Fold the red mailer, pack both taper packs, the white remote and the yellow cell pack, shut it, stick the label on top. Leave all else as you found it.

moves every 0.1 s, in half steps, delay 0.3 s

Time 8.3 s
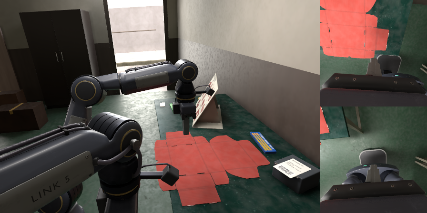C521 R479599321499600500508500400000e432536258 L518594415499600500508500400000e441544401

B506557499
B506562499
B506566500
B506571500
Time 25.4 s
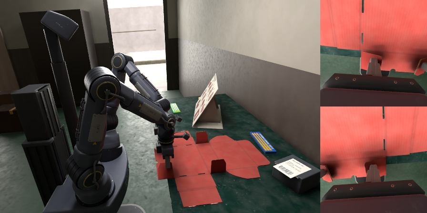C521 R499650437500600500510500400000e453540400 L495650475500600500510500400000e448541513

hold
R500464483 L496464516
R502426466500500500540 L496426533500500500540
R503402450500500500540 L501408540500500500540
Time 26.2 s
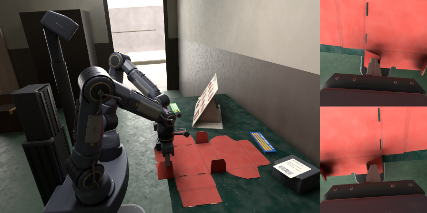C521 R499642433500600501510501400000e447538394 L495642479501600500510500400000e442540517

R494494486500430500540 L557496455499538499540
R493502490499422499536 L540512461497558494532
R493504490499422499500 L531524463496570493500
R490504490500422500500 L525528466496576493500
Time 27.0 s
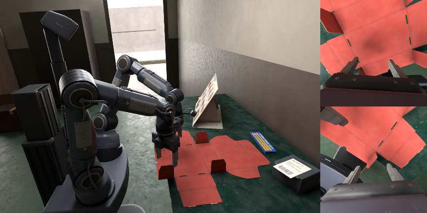C521 R498632423500600500578500437078e440538383 L513637468503600496459498409090e455545512

R493504490499426499500 L523530464496580493500
R494502494499452499500 L523530464496578493500
R496500499500480500500 L521528467494572494500
L512516481496546496500
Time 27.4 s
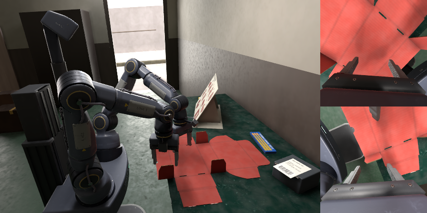C521 R497633421500600501599500488078e440538381 L519643461503599490417497444090e464551513

hold
L499498499
hold
R499504501 L499502501500500500500
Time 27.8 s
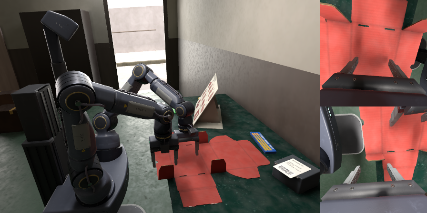C521 R497633420500600500599500510078e439538380 L523649454501599486401499489090e472557513

R499528510 L501520501
R499554518e534502531 L501538501
R500570523 L501542501
R502566524499500499500 L499534501501500499500
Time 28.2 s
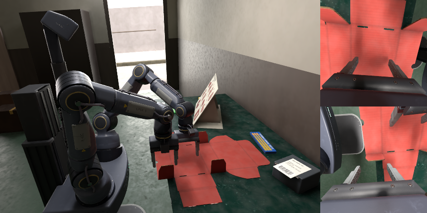C521 R496634420500600500600500510078e439538381 L523649454501599486401500490090e473558513

R510540515 L497516500
R520512508
R524488504 L496514501
R521474504 L496514501500500500500
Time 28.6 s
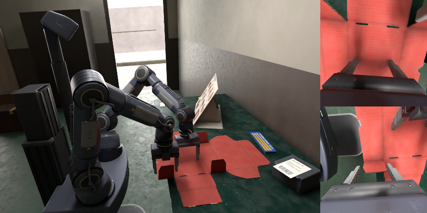C521 R497646424500600500600500510078e448539387 L524655454502599486401500490090e475560512

R530464504
R538462504
R545468505
R550474506
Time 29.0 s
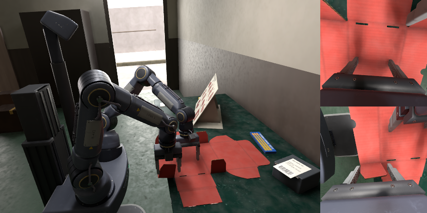C521 R500646425499600499600501510079e451540389 L524655454502599486401500490090e475560512

R555482506
R554488505
R554498505
R552504506 L496508501500500500460
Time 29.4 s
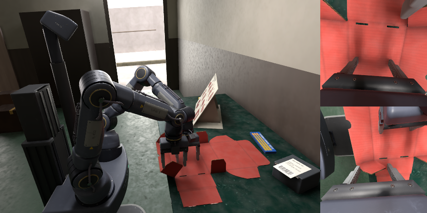C521 R507639426498600499599502510079e452540389 L524655454502599486401500490090e475560512

R552512506 L494472500500500500460
R548518505 L492430500500500500460
R528516502 L489400497
L480398497500500500460
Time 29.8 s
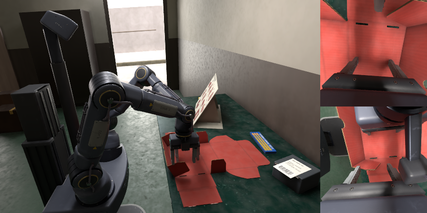C521 R517637427498600500599502510078e459543392 L524655454502599486401500490090e475560512

L462426496501500501464
L440452492
L423478490500500500500
L421496490
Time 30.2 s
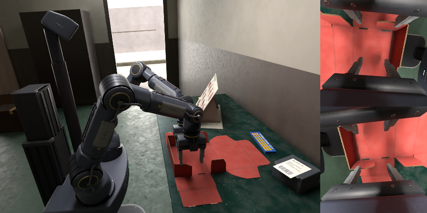C521 R524639428499600500599501510078e463545394 L522639454502599486401500490057e468554514

L436520494
L462540496
L486560497
L497570500
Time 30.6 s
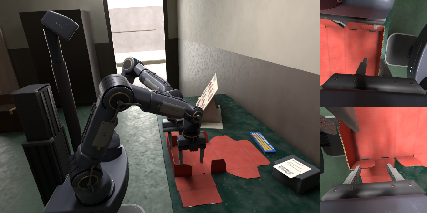C521 R524639428499600500600501510078e463545394 L508633453502599486401500490036e459548517

L501578501
L504572501
L503544500
hold
